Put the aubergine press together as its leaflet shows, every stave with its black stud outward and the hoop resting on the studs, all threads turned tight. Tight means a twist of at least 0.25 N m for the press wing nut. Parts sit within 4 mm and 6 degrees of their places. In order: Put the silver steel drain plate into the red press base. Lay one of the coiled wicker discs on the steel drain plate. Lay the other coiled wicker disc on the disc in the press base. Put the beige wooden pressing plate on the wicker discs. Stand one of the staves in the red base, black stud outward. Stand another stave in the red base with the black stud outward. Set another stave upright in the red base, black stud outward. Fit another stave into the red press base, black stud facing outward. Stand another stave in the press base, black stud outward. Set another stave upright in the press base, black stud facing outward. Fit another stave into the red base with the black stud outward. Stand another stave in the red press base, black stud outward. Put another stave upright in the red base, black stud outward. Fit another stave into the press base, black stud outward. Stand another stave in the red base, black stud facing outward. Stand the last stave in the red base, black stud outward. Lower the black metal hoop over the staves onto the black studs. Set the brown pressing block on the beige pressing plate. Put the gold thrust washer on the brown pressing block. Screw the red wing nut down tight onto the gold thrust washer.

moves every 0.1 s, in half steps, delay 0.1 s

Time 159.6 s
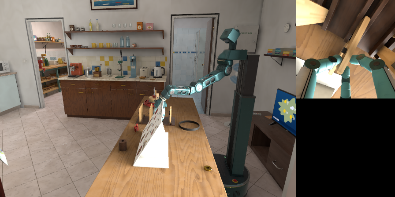C516 R525639594501600495599499489018t500481653i515509652m487508653e600583626

Rt500526486i471483479m528484478
Rt500534477i464479468m535480466
Ri470482471
Ri473484474m529483472
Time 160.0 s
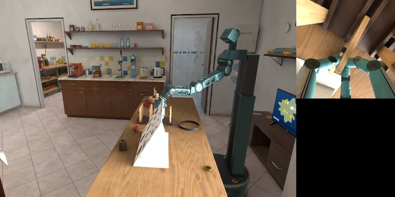C516 R525639594501600495599499489005t500481653i506503648m494503649e600583626

Ri473484475
Rm528483473
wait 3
R499476502
R499454502
R500444500t500536476i474483475m527483473
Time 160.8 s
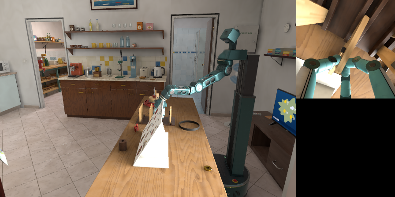C516 R525636594501600495599499489005t500481653i506503648m495503648e600582626

R500444500i474483475m527482473
R500442500i474483475m527482473
R500448500i474483475m527482473
R500470500i474483475m527482474
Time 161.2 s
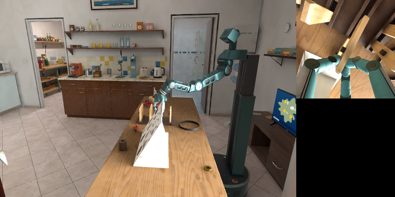C516 R525624594500600495599499489005t500481653i506503648m495503648e599579626

R500488500i474483475m527482474
Ri474483475m527482474
Ri475482475m527482474
R500500504501502503500i475482476m526482474
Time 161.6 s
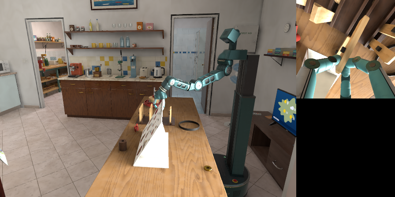C516 R525622594501600495599499489005t500481653i506503648m495503648e598578626

R498500522501512506500i475482475m526482474
R496500547502526508500i475482475m526481474
R497498581502540515500t500536475i475482475m526481474
R497496607502552523500i475482475m526481474
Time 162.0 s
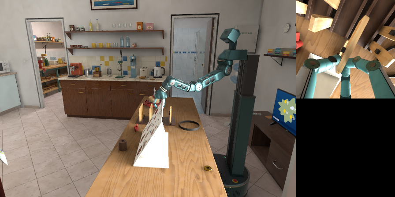C516 R524621601495600496597504476005t500481653i506503648m495503648e600587629

R503496623502558527500i475482475m526481474
R508494630502562530500i475482475m526481474
R511494632502562530500i475481475m526481474
R513492633501562532500i475481476m525481475
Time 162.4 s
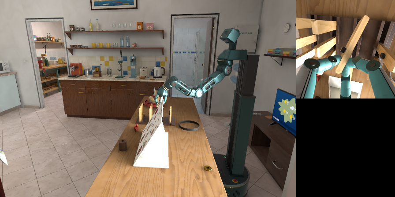C516 R524620627474596503575523438005t500481653i506503648m495503648e606602638

R517494631501560532500i476481476m525481475
R519494630501560532500i476481476m525481475
R522492630500558533500i476481476m529483471
R524492631500556533500i476481476
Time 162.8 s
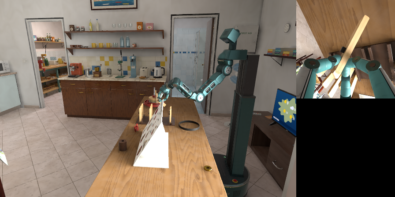C516 R527618655457588519535536413005t500481653i506503648m495503648e611612647

R525492629502556534500i476481476
R526492628502556534500i476481476m529483471
R529492627502554534500i476481476
R529492627502554534500i476481476m529482471
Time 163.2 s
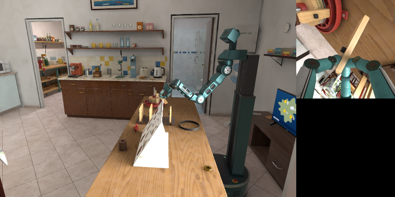C516 R533617683447576539488538408005t500481653i506503648m495503648e615617656

R530490628503554537500i476481476m529482471
R530490625503554537500i477481477m529482471
R530492625503552537500i477481477m529482471
R529492627503554537500i477481477m529482471
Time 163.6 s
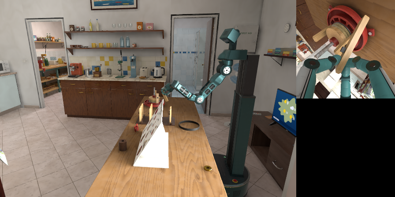C516 R539614711448560561445530422005t500481653i506503648m495503648e616619665

R525492625503554540500i477481477m529482471
R517494619503554540500i477481477m528482471
R503502596502546534500i477481477m528482471
R488506568504536528500t500537475i477481477m528482471
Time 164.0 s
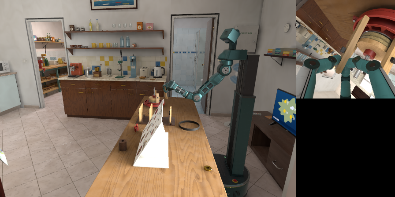C516 R544613738461545580413511451005t500481652i506503648m495503648e611613675

R468512532504522517500i477481478m528481471
R454514502502512508500i477481478m528481471
R453514485i477481478m528481471
R463512484i478481478m528481471
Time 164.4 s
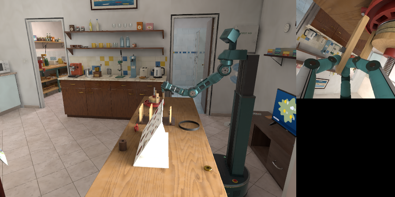C516 R539615744468540586407502464005t500481653i506503648m495503648e604606677

R479508492i478481478m528481471
Ri478481478m528481471
Ri478481479m528481471
Ri478481479m528481471
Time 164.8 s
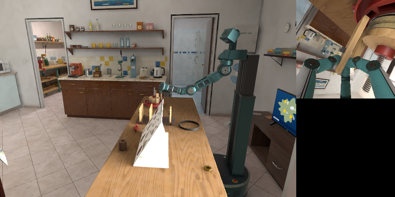C516 R534617742468540586406502465005t500481653i506503648m495503648e600601676

R498500499i478481479m528481471
R493506496502500501500i478481479m528481471
R489512495502500504500i478481479m528481471
R492514497i479481479m528481471
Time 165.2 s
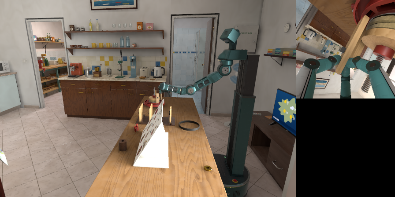C516 R533617742468539586406501465005t500481653i506503648m495503648e600600676

R496516500i479481480m528481471
R500520500i479481480m528481471
R500524500t500536475i472484473m528480471
R501530498i473485476m528480471
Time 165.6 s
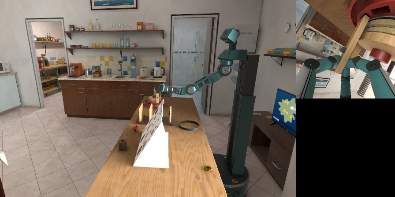C516 R532620741467537587406500465005t500481653i505503648m495503648e599599675

R500538500i473484474
R500540504t500535477
R498538506496498495500
hold
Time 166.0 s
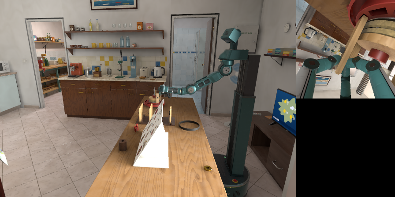C516 R532621740466536587407499464004t500481652i505503647m495503648e599599675

hold
R500508504
R502494501
R500480500
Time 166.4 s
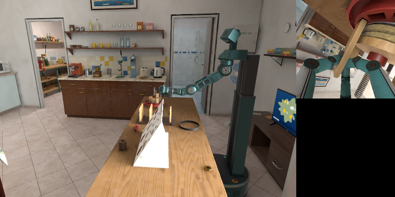C516 R532622740467537587407501464004t500481652i505503647m495503648e600600675

R498468499
R500476496
hold
hold
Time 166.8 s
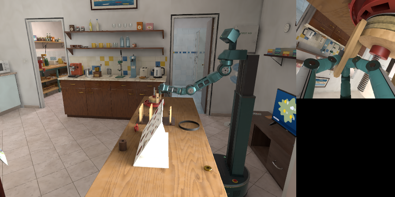C516 R532618740467538586407500464004t500481652i505503647m495503648e600600675

hold
hold
hold
R502506504495498497500
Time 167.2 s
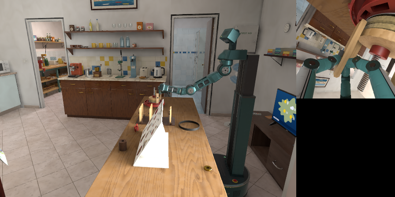C516 R532618740467538586407501464004t500481652i505503647m495503648e600600675

R500512507489496495500
R498514506
R499516502
R500522500
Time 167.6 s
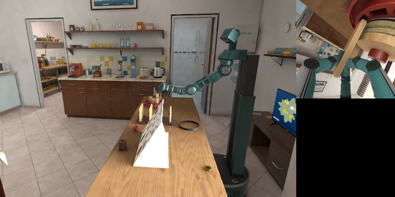C516 R532621741466543584407501462004t500481652i505503647m495503648e600600676

R501526498
R500526500
R500524500498500499500
R499514502
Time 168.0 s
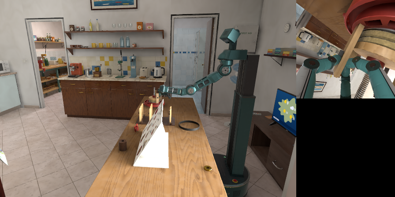C516 R532627741466543584407501462004t500481652i505503647m495503648e600600676

R500506500
hold
hold
R500498500t500528485i478487482m523487480
Rt500510496i492495495m509495494
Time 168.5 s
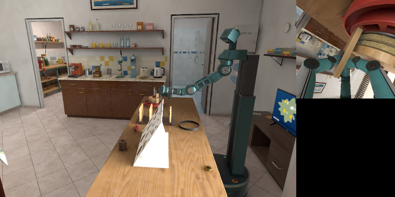C516 R532627741466544583407501462004t500481652i505503647m495503648e600600676

R499498502t500499500i501500500m499500500
Rt500499500
R500498500t500499500i501501500m499501500
Rt500499499i501501499m499501499
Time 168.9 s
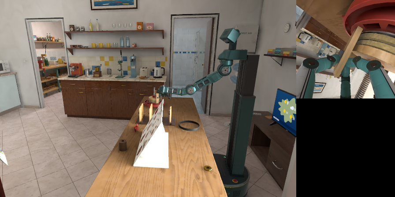C516 R532627741466544583407501462010t500478653i507504648m493504649e600600676

Rt500495499i507504501m494504500
Rt500490499i513507503m486508502
Rt500492500i514508504m486508503
Rt500498500m489506503
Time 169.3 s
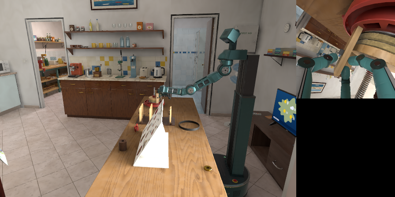C516 R532627741466544583407501462032t500469652i518510650m482510650e600600676

Ri507504502m494504502
R504494486t500499500i511506502m493504501
R512484470i512507502
R518472457502500501500i511507501
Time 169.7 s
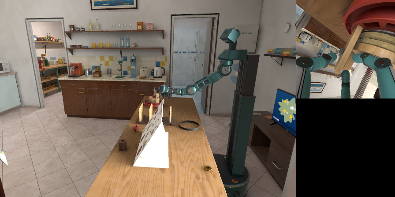C516 R533625738466544583407501462045t500469652i526515652m474515652e601602674

R522460454502500504500i504503500
R517444459500500514500i499499500
R505428465497500527500i497498500
R477430469492500542500
